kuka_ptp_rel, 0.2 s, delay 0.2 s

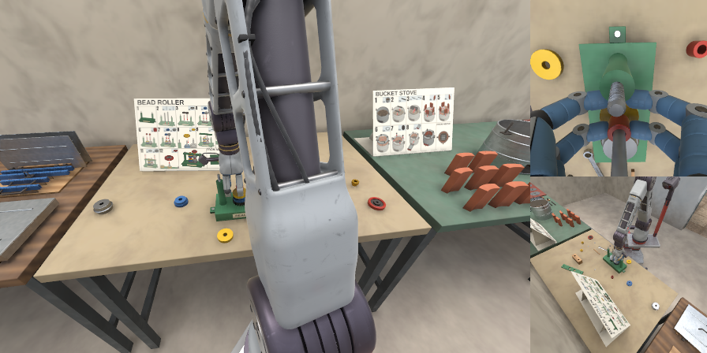R joints 35 19 124 0 37 12, 657 -252 85, 0 0 -100, 68 -73 0, 12, tips 19 -14 131, 18 14 130, -18 17 131, -18 -17 131. Torso joints 344. Head -55 37. Camera 283 118 530, 45 -66 -60, -82 -57 0

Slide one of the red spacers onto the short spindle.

GRIP(12.1)
SET_middle({middle_x 0.0, middle_y -1.0, middle_z -0.1})
SET_ring({ring_x 0.0, ring_y 1.0, ring_z 0.0})
